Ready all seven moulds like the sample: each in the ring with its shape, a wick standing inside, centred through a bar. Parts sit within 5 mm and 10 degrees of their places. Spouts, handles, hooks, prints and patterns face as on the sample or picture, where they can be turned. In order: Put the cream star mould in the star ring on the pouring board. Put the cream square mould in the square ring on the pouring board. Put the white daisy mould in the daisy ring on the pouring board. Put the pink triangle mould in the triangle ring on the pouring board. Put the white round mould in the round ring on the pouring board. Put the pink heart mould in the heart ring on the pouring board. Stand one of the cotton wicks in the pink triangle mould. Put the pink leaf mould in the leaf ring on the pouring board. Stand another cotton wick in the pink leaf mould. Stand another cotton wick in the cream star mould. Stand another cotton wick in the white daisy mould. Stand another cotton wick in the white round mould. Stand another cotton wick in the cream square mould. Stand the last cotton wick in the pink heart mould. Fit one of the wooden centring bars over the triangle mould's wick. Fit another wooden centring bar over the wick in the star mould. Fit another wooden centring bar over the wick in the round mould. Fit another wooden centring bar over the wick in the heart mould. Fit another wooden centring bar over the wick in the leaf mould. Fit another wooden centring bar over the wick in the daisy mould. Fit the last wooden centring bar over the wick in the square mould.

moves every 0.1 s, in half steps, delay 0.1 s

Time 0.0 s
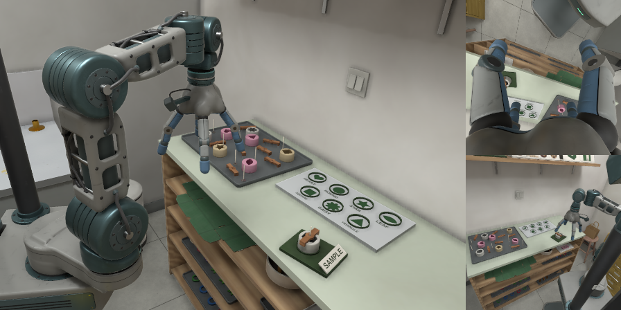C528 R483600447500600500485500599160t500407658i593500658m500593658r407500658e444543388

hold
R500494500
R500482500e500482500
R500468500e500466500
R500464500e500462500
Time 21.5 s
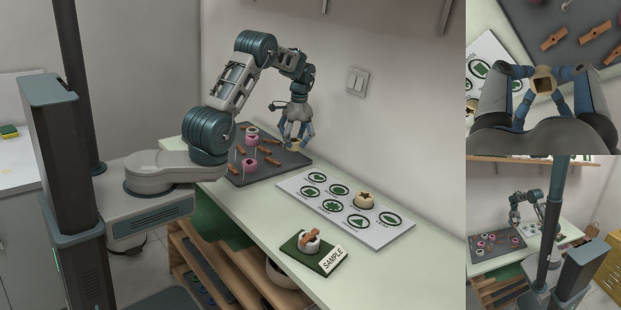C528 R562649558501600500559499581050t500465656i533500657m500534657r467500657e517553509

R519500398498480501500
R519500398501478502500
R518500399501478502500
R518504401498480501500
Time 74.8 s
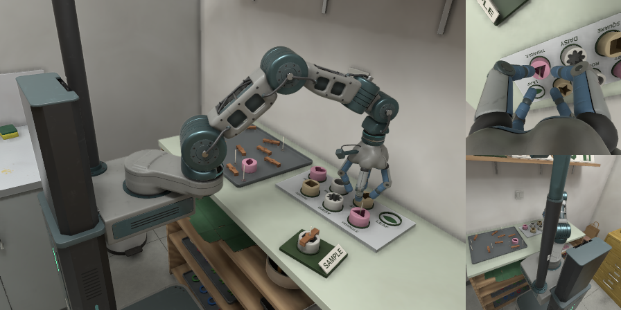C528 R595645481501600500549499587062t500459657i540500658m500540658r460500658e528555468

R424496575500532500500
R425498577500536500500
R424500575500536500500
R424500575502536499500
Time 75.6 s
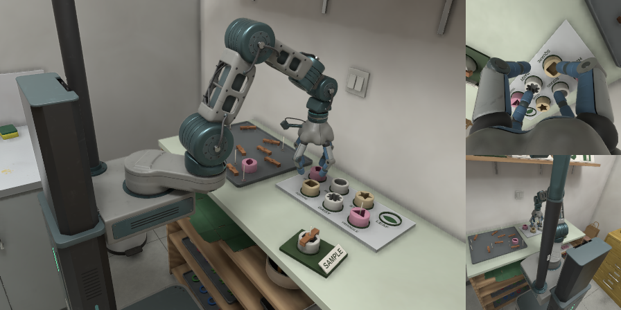C528 R563645513503600499586498550071t500455657i545500657m500545658r455500658e508542481

R424500575500536500500
R424500575500536500500e470494526
R424500575502538499500
R424498573502538499500
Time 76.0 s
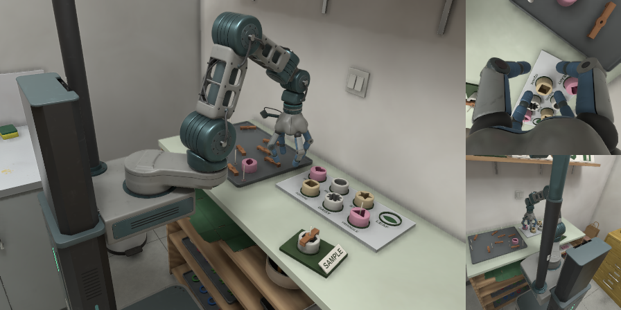C528 R547645528504600499597497526071t500455657i545500657m500545658r455500658e501540487

R426500574500538500500
R424500575500536500500
R424504573500536500500
R426508573500534500500
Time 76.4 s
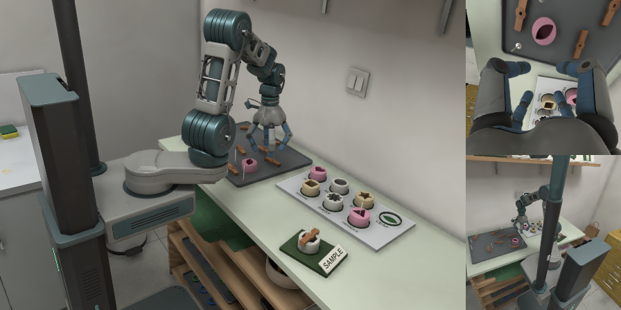C528 R529645546504600497600496495071t500455657i545500657m500545658r455500658e496539495

R436522565500524500500
R450536550500514500500
R471540528
R490536509
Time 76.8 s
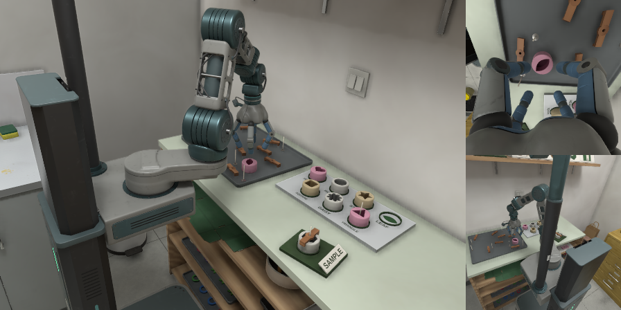C528 R519652555504600496599495486071t500455657i545500657m500545658r455500658e494541506

R500522500
hold
hold
hold
R500516500
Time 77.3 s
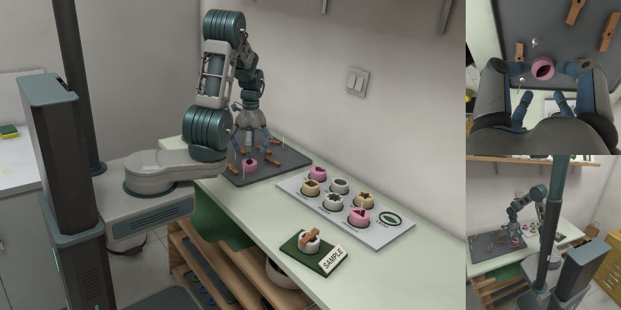C528 R520654555504600497599495486071t500455657i545500657m500545658r455500658e495542507

R501536502
R501552502
R502558499t500505500i495500500m500494500r506500500
R499550498
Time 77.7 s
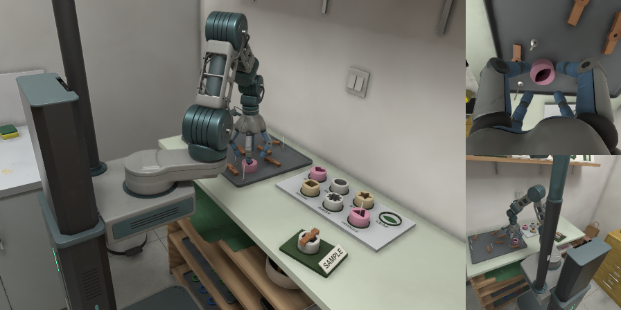C528 R520664555504600496599495486069t500456657i544500657m500544658r456500658e498545514

R500534500t500505500i495500500m500494500r506500500
R500516500t500505500i495500500m500494500r506500500
Rt500505500i495500500m500494500r506500500
Rt500505500i495500500m500494500r502500500
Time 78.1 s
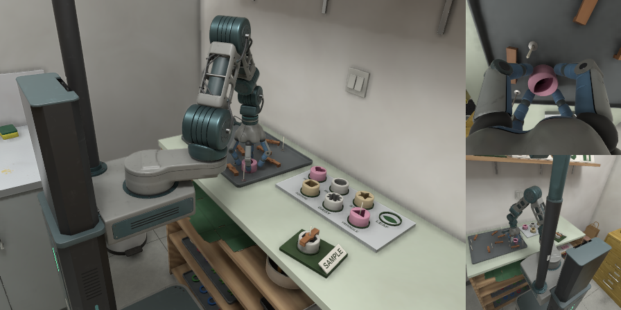C528 R520669555504600497599495486055t500463658i538500658m500537658r463500658e499547517

Rt500501500i499500500m500498499r502500499
Rt500505498i492500498m500490497r510500497
Rt500510496i484500494m500483493r518500493
R500498500t500514495i479500492m500478492r522500492
R500482500m500479492
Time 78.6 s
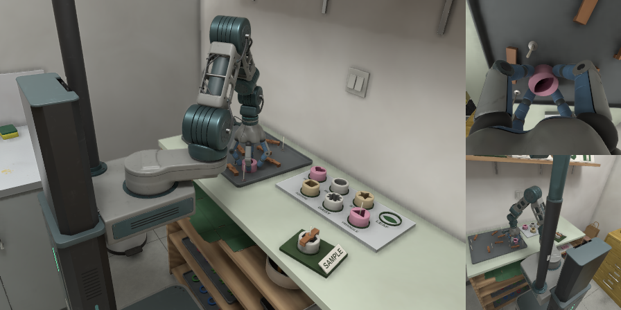C528 R520668555504600497599495486051t500465657i536500657m500535657r465500657e499546517

R500460500t500512496i481500493
R500434500
R504416499
R519412488
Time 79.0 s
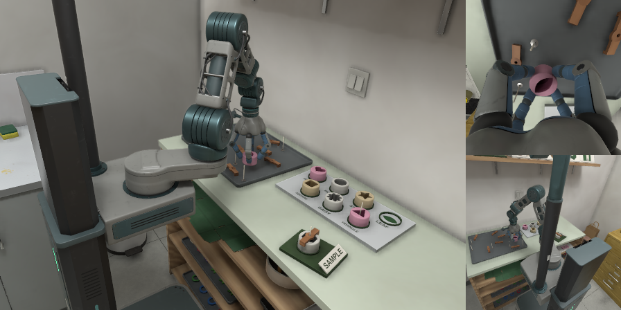C528 R520654555504600497599495487050t500465657i535500657m500534657r466500657e495542509

R539424471498496501500
R563452454499490502500
R581478444498486501500e527502456
R590494437500482500500
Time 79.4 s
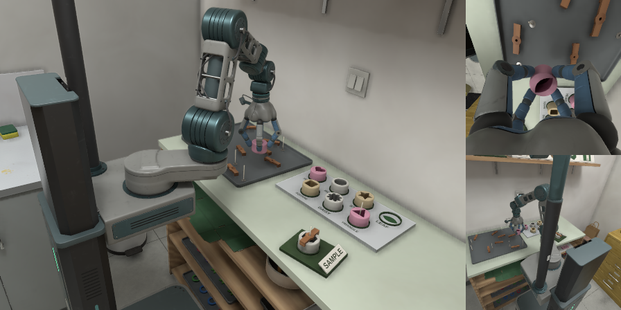C528 R532645546504600497600496493050t500465657i535500657m500534657r466500657e497540498

R589498436500480500500
R589500436500478500500
R590500437499478498500
R589500436499480498500
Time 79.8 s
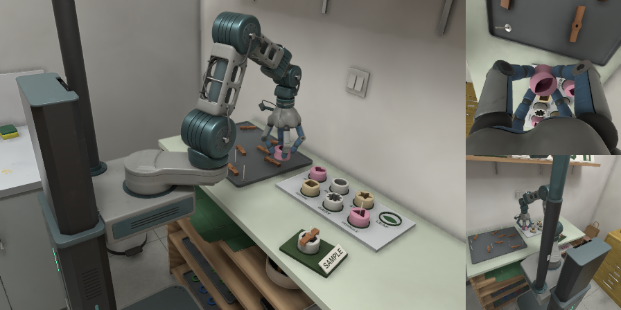C528 R554645531504600498599496510050t500465657i535500657m500534657r466500657e504542492

R587500436500480500500
R588500438500478500500
R590500437499478498500
R590500437499478498500
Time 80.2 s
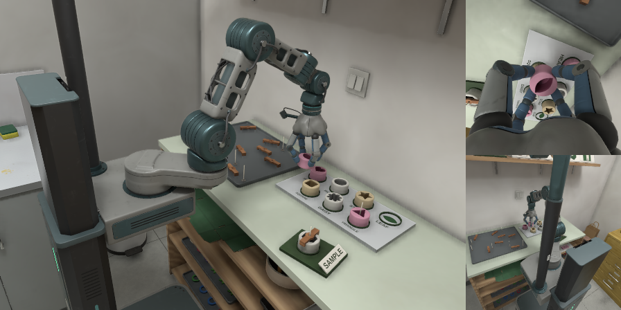C528 R573645518504600498597496526050t500465657i535500657m500534657r466500657e514545488

R590498437499480498500
R589498436499480498500
R590500437499478498500
R588500438499478498500
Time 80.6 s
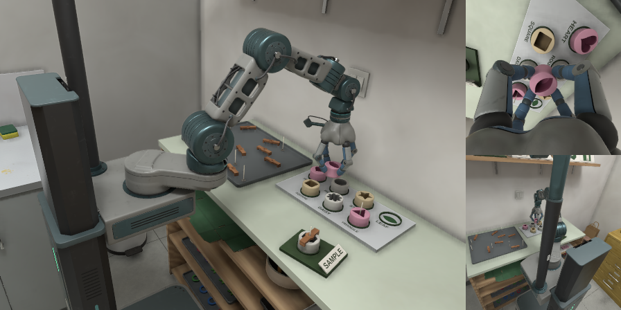C528 R592645505504600499591496541050t500465657i535500657m500534657r466500657e524552483

R588500438499480498500
R588500438499480498500
R590500437500478500500
R590502437500480500500
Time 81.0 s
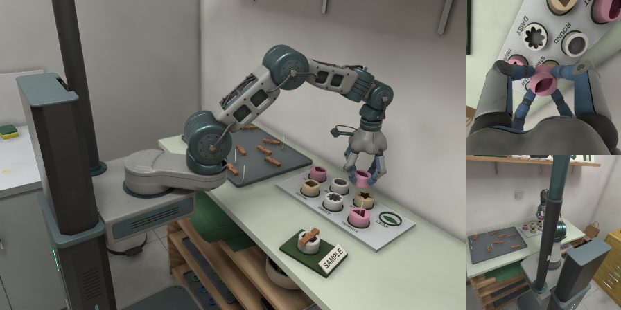C528 R608645493504600500585497553050t500465657i535500657m500534657r466500657e537562479

R588506438499482498500
R576520448501486496500
R561534459501492496500
R539538476
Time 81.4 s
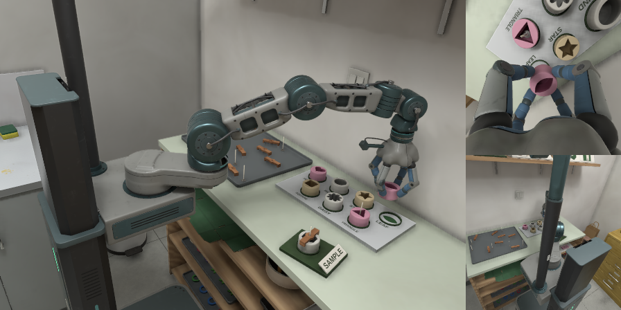C528 R625651481504600501579496561050t500465657i535500657m500534657r466500657e549582476

R519534492499500498500
R506520500
hold
hold
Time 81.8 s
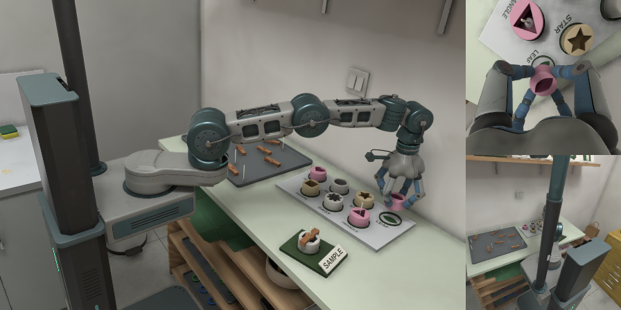C528 R626655481505600500579496561050t500465657i535500657m500534657r466500657e551589477

R501498502
hold
hold
R500516500
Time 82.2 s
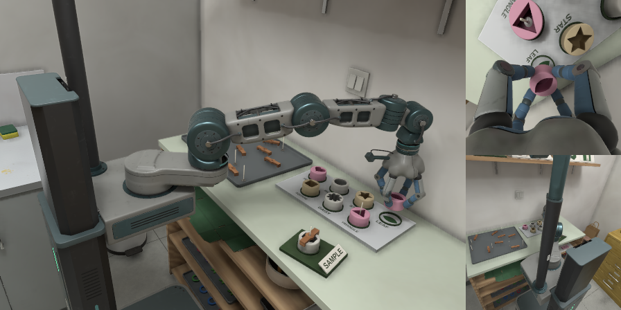C528 R626655481505600500579496561050t500465657i535500657m500534657r466500657e551588477

R499536498500498500500
R499548498
R501546498
R500538500
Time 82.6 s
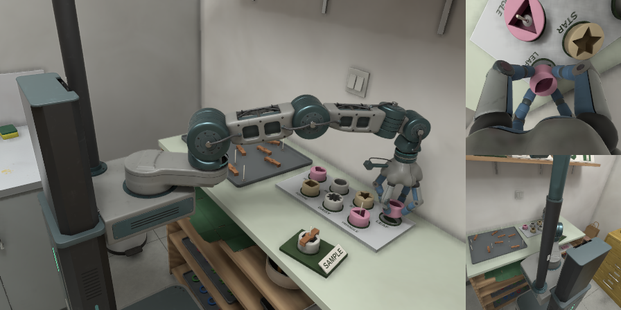C528 R626663480505600500578496562050t500465657i535500657m500534657r466500657e551591476

R501526502t500508497i487500495m499485494r514500495
R498512501t500503499i495500498m500495498r505500498
R500502500t500499500i501500500m500501500r499500500
Rt500497500i503500500m500503500r497500500
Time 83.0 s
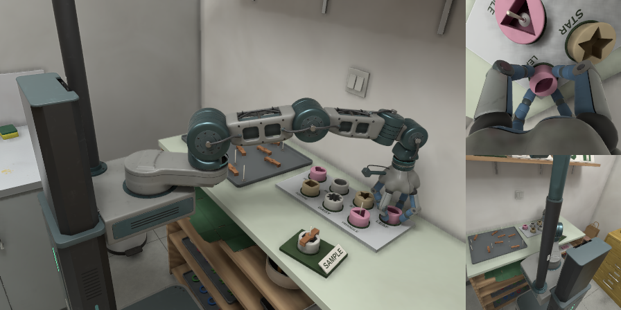C528 R626667481505600500578496562053t500464657i536500657m500536657r464500657e551592476

Rt500495500i505500500m500504500r496500500
Rt500492500i507500500m500508500r492500500
Rt500494500
Rm500504500
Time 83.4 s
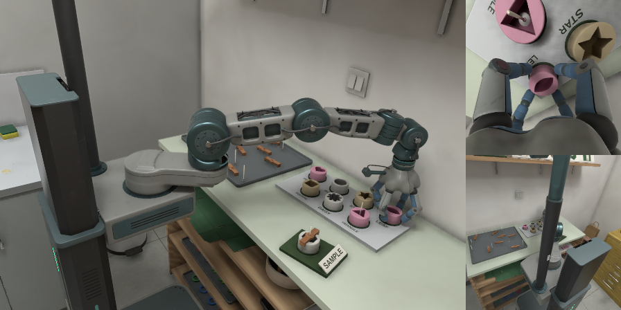C528 R626667481505600500578496562067t500457657i543500657m500543658r458500657e551592476

Rt500500501
hold
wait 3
R500480500
R500456500
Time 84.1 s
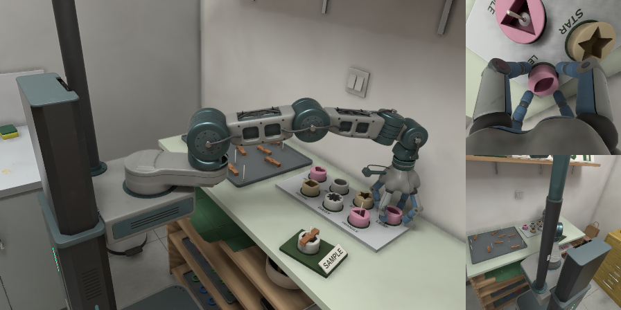C528 R626666481505600500578496562068t500456658i544500657m500544658r456500657e551592476

R500426500
R496412501t500507500i495500501m500494500r506500500
R480424510t500513500i489500501m500488500r512500500e482440495
R460444520t500513500i489500500m500488500r512500500e466412491
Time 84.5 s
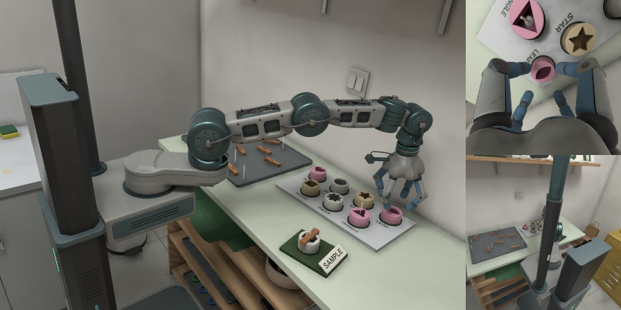C528 R626651481505600500578495562061t500460658i542500657m500541658r459500657e549583476

R441458526t500513500i487500500m500488500r512500500e452402492
R422478538t500513500i487500500m500488500r512500500
R406494547t500506500i488500500m500488500r512500500
R395500548t500505500i494500500m500494500r505500500
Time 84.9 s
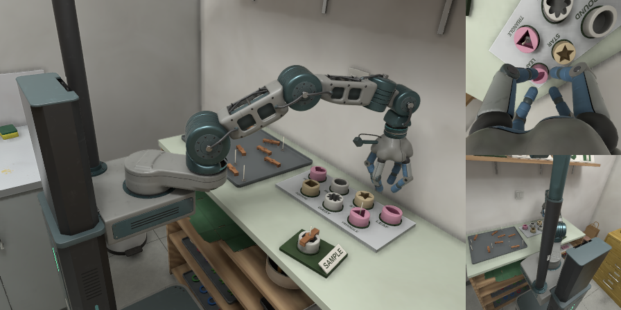C528 R612644488506600500578495562029t500478658i526500658m500526658r474500658e537563476

R395500548i495500500m500495500r505500500
R398502550t500505498i495500498m500496498r504500498
R398502550501500502500t500501500i497500500m500498500r502500500
R397502548i499500500r501500500
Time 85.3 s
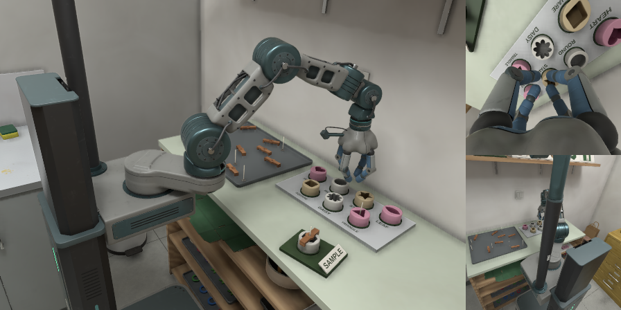C528 R588644499506600500578495562018t500482657i519500657m500519657r480500657e522550477

R397500548
R400500549
R398500550
R398500550500500500500
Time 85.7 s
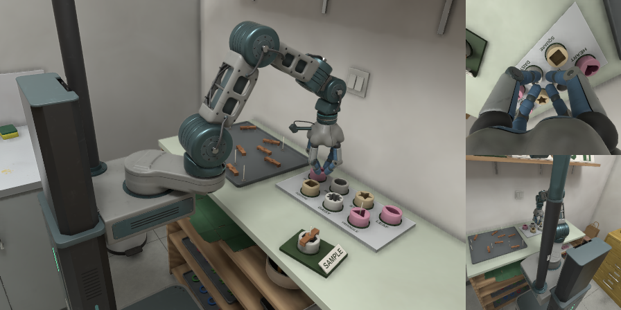C528 R566644509506600500579495562019t500481658i519500657m500519658r480500657e508543478

R400500549t500500499
R400500549e453486497
R400500549e458490498
R399500547e461490501
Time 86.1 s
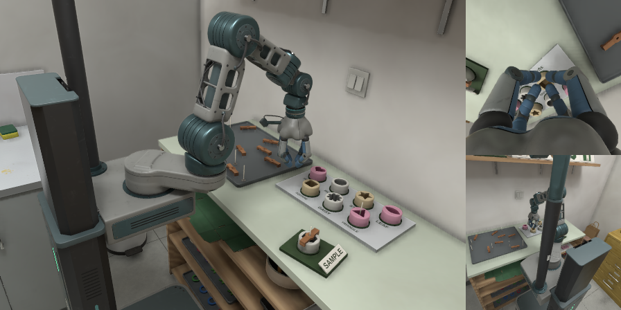C528 R545644520507600500579494562019t500481657i519500657m500519658r480500657e497539478

R399502551e466492504
R399502551
R404506548
R413518543
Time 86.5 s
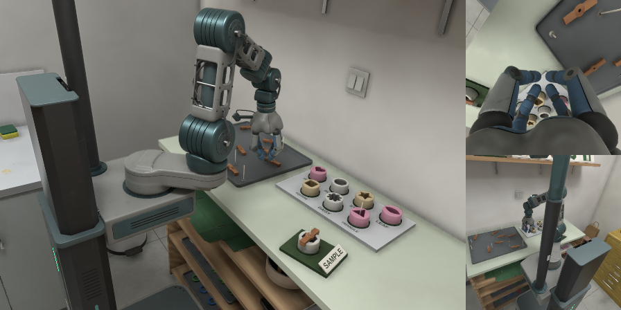C528 R526645529507600500579494562019t500481657i519500657m500519658r480500657e490537479

R431530533
R462534518
R487530506
R499518502
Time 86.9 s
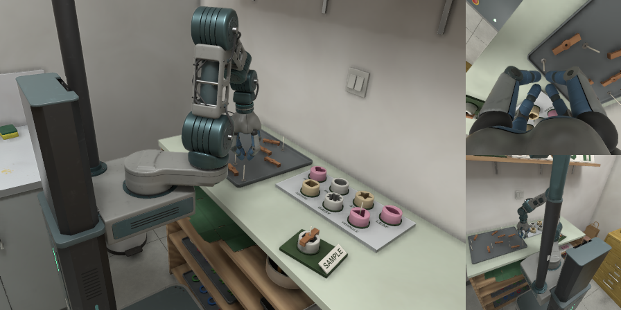C528 R514651534507600500579494562019t500481657i519500657m500519658r480500657e490538485

R498506501500498500500
hold
R500500500
hold
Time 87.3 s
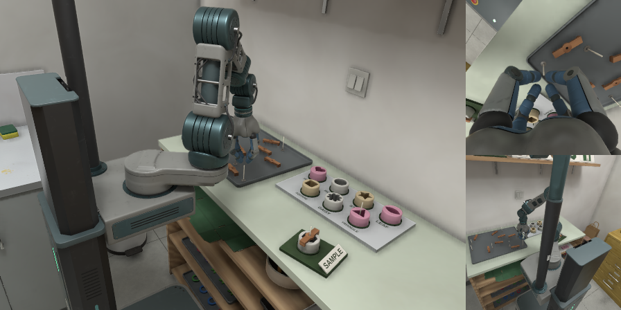C528 R514652535507600500578494562019t500481657i519500657m500519658r480500657e490538486

hold
R501512502
R501526502
R501536502e513512523
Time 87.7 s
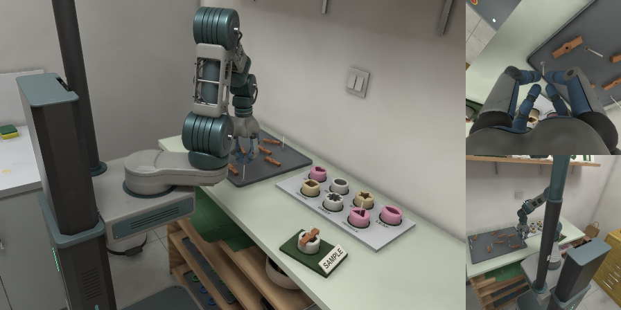C528 R514654535507600500578494562019t500481657i519500657m500519658r480500657e491538488

R500538500t500504500i495500500m500495500r504500500
R499532498
R500522500t500504500i495500500m500494500r504500500
R500510500t500504500i495500500m500494500r505500500
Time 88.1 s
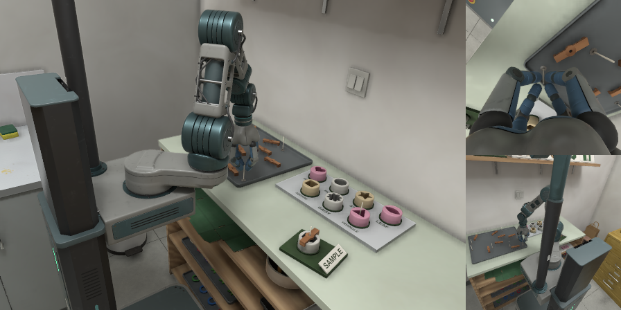C528 R514661535507600500578495562012t500484657i515500657m500515658r484500657e493540493

Rt500504500i495500500m500494500
R500500500t500504500i495500500m500494500r505500500
Rt500505500i494500499m500494499r505500500
Rt500505500i494500499r506500500
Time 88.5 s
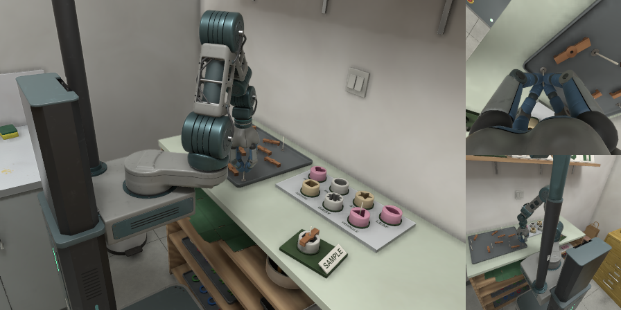C528 R514662535507600500578494562003t500489658i511500659m500511659r487500658e493541493

Rt500506500i494500499r507500499
R500496500t500502498i496500497m500494496r505500497
R500480500t500505496i491500494m500488494r509500494
R502458499t500507495i488500493m500486493r511500493
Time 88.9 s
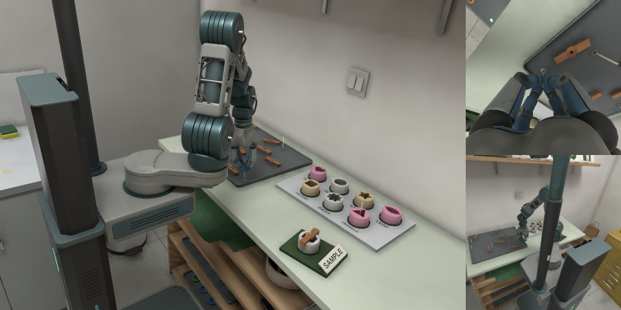C528 R514661535507600500578494562000t500491658i508500658m500509658r490500658e493540492

R507430496t500507496i490500494m500488493
R518416490i490500494m500488493
R549432477t500508495i488500493m500486492r513500492
R580460461t500509495i487500492m500485491r514500491
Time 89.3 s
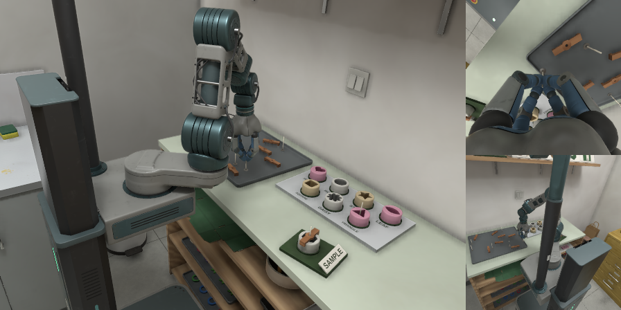C528 R517647534507600501578494562000t500491657i507500657m500508658r490500658e490537480

R600484451i486500492m500484491r515500491
R603496448
R603500448
R604500450i487500492
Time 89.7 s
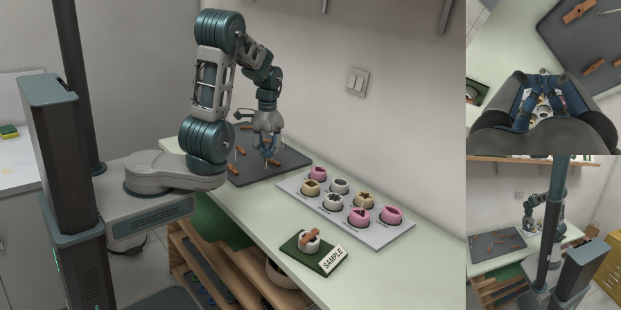C528 R537643524506600500578495562000t500491657i507500657m500507658r490500657e495539478

R603500448
R603500448
R601500449
R602500450
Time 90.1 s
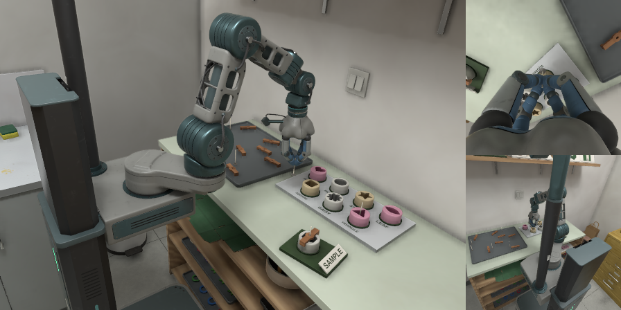C528 R562643512506600500578495562000t500491657i507500657m500507658r490500657e506542478

R602500450
R602500450
R604500450e562538490
R604500450e566544489
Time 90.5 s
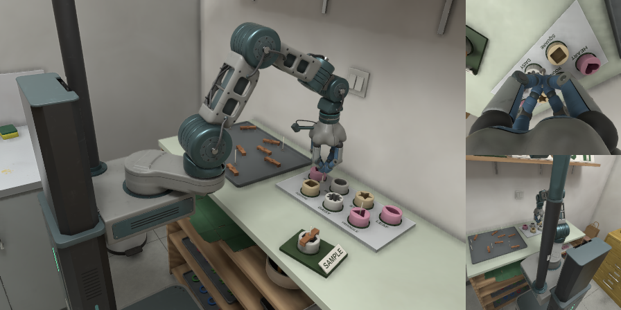C528 R581643502506600500578495562000t500491657i507500657m500507658r490500657e519549477

R601500449
R602500450
R603500452
R603502452
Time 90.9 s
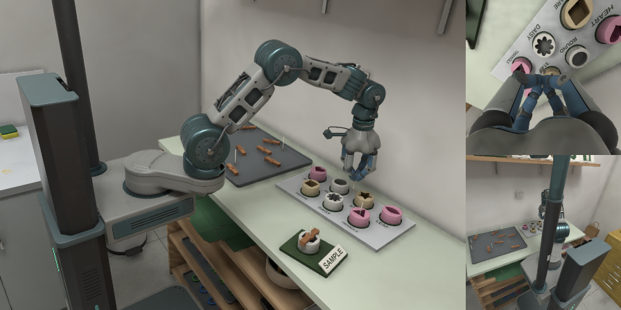C528 R603643492506600500578495562000t500491657i507500657m500507658r490500657e534560475

R597504454
R588506459
R564512470
R541516483
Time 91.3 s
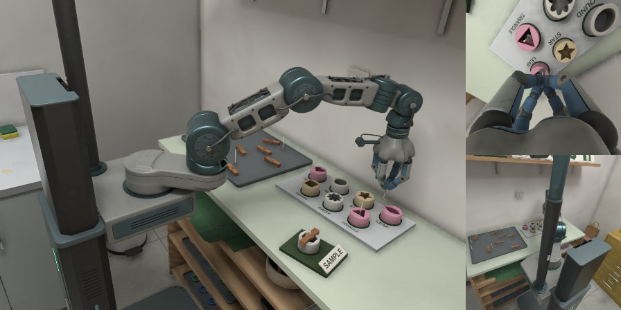C528 R623645482506600501578495562000t500491657i507500657m500507658r490500657e547579475

R523510493
hold
R504500499i487499493r515499492
Ri487499493r515499492
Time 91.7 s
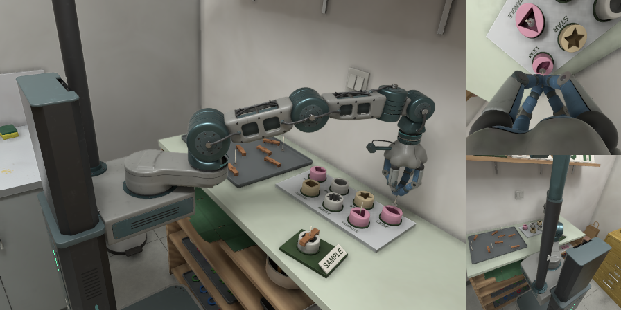C528 R626647481507600500578495562000t500491657i507500657m500507658r490500657e550585476

Ri487499493r515499492
R501500502i487499493r515499492
Ri487499492r515499491
Ri487498492r515498491
R501508502i487498492r515498491
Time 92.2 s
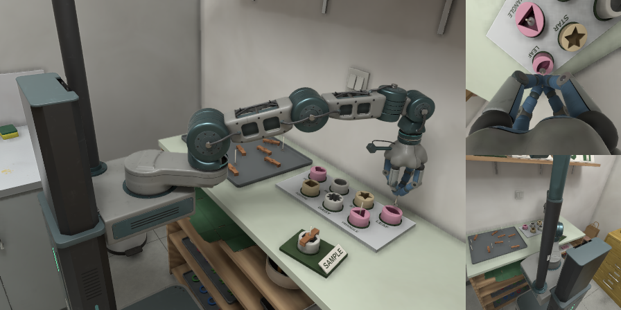C528 R626647481507600500578494562000t500491657i507500657m500507658r490500657e550585476

R499524502i487498492r515498491
R497538503i487498492r515498491
R498544501i487498492r515498491
R501542502i487498492r515498491
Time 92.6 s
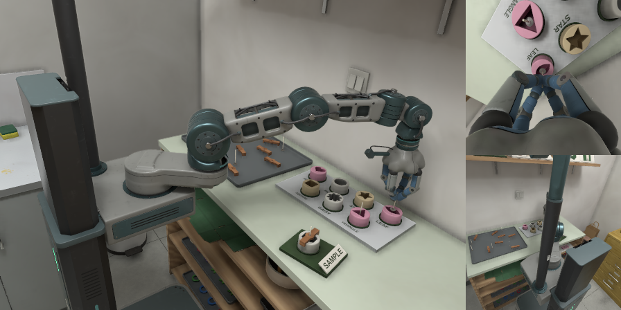C528 R626655481507600500578495562000t500491657i507500657m500507658r490500657e549585476

R501534502i487498493r515498492
R500522500t500505497i493499496m500491495r508499495
R499508498t500501500i499500500m500499500r501500500
Rt500498500i502500500m500502500r498500500
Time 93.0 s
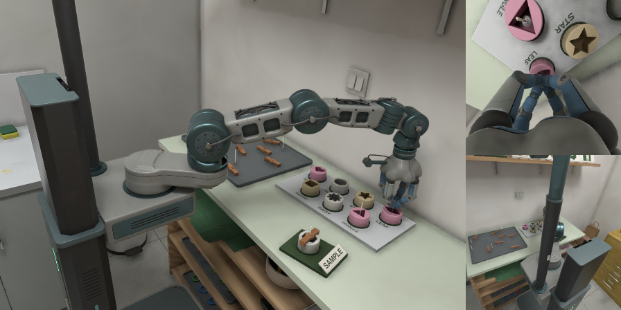C528 R626659481507600500578494562000t500490657i508500658m500509659r489500658e550586476

Rt500496500i504500500m500504500r496500500
Rt500492499i509500499m500510499r492500499
Rt500492500i509500500m500510499
Rt500496500m500506499r496500500
